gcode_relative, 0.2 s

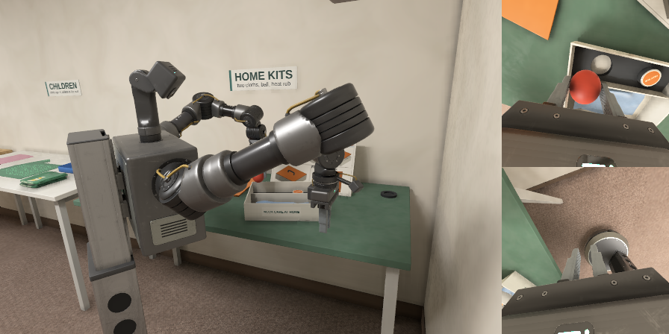R 417 -341 182, 0 0 -100, -83 -55 0, 20. L 561 289 133, 0 0 -100, 80 -60 0, 54. Base. Camera -111 -939 594, 44 85 -29, 88 -47 -5

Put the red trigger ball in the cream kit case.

T2 G91 G1 X0.0 Y0.0 Z0.0 A0.0 B0.0 C0.0 S44.1
M100 (base) -0.1 0.0 0.1
